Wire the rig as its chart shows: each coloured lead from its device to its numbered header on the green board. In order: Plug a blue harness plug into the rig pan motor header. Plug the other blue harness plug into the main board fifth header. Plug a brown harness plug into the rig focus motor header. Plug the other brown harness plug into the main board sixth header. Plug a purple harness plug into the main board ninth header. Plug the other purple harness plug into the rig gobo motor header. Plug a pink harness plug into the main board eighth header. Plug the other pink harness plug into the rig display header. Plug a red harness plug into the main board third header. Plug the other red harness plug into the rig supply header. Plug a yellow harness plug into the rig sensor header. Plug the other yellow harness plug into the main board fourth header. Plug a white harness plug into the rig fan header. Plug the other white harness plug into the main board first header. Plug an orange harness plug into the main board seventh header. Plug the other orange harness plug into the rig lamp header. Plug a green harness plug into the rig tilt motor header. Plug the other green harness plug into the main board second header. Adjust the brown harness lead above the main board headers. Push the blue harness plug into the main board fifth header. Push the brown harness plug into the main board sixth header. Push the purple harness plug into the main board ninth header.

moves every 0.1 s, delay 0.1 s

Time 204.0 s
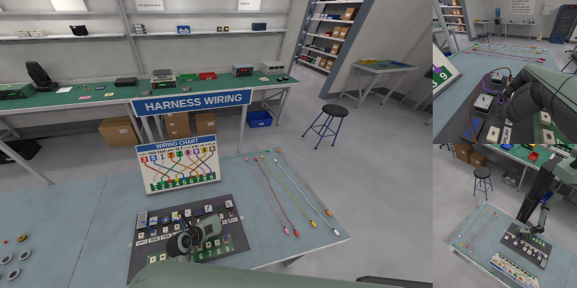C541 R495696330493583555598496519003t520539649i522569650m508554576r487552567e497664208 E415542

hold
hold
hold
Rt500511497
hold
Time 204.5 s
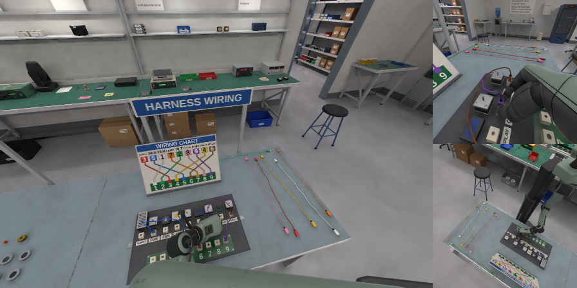C541 R496697330493583555598496519003t520539649i522569650m508554576r487552567e497664208 E415542

R501501500500499501500
R501503500
R501503500
R501502500
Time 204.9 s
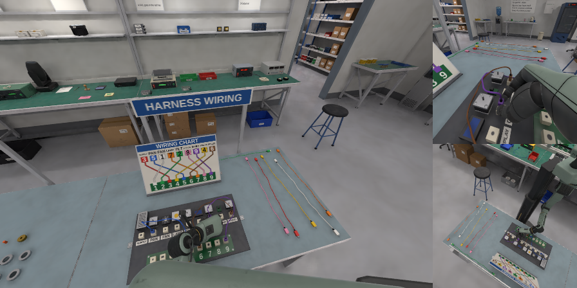C541 R496697330492583555598497520003t519539648i522569650m508554576r487552567e496664207 E415542

R501502500
R500502500
R500502500
R500503500
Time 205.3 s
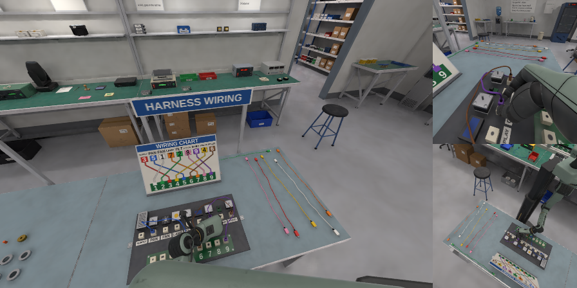C541 R496698330492583555598497520003t519539648i522569650m508554576r487552567e496664207 E415542

R500503501499500500500t501512497i502488496
R500503501t501514496i502486495
R500503500t501516495i502484494
R500503500t502518494i503482493
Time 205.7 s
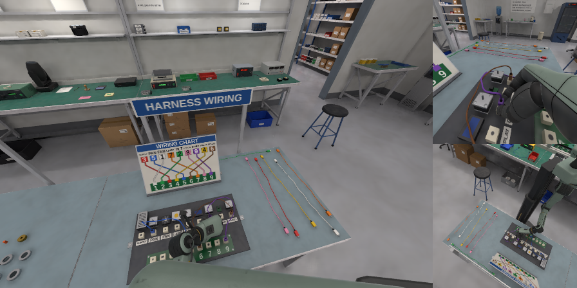C541 R496698330492584554598497520003t519539648i522569650m508554576r487552567e496664208 E415542

Rt502521493i503480492
Rt502523492i504478491
Rt503527490i505473489
R500505501t503529489i505472488
R501507501
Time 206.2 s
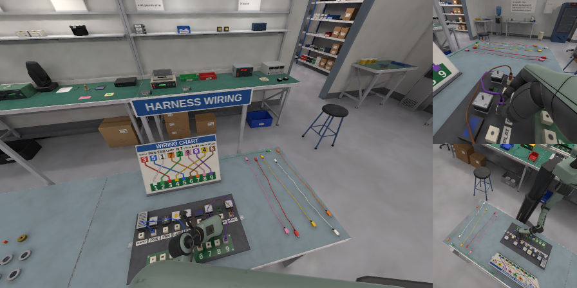C541 R496699330492584554598497520002t519540648i522568650m508554576r487552567e496664207 E415542

R501509501
R500511501
R500514501
R501516501
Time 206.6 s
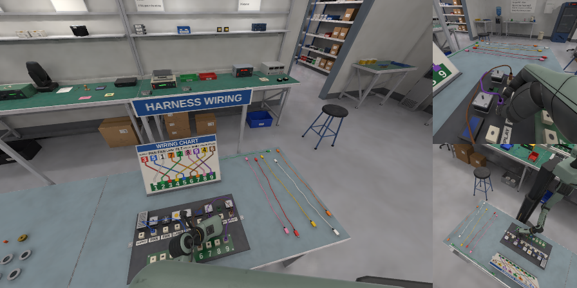C541 R496699331492583555598497520002t520539648i523568650m508554576r487552567e496664208 E415542

R500513502
hold
R500507502
R500505501
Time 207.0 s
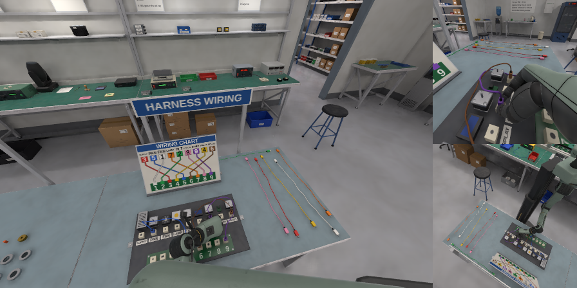C541 R496701331492583555598497520002t520540648i523568650m508554576r487552567e496664208 E415542

R500502501
R500501501
R500501501
hold
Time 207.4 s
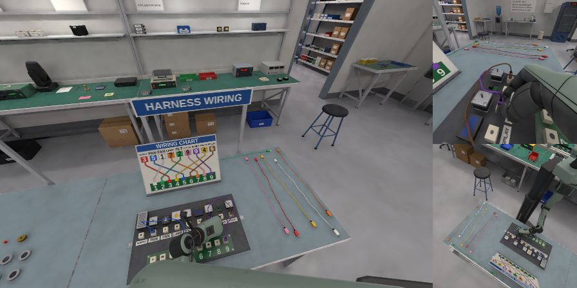C541 R496700330492584554598497520002t519540648i523568650m508554576r487552567e496664207 E415542

hold
Rt502516495i502484494
Rt500502500i500498500
Rt500499500i500501500
hold
Rt500500499i500500499
Rt500499500i500501500
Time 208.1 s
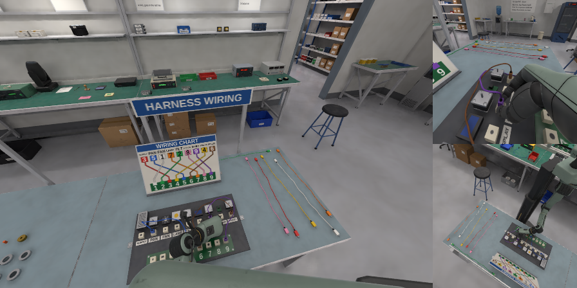C541 R496701330492584554598497520005t519538649i523570651m508554576r487552567e496664207 E415542

Rt500496500i499504500
Rt500494500i498509499m500499506r500498505
Rt500496500i498507499m500498509r500496508
Rt501500500i499504500m500499509r500497509
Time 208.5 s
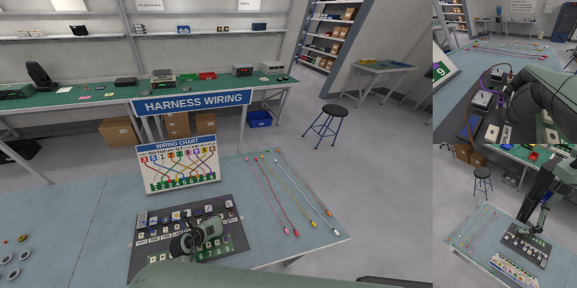C541 R496701330492584554598497520013t519533648i522576650m508553579r487551570e496664207 E415542

Rt500502500m500500506r500499507
Rt500502500m500501504
R500495497r500500502
R501484492t500501500i499499500m500500503r500500501
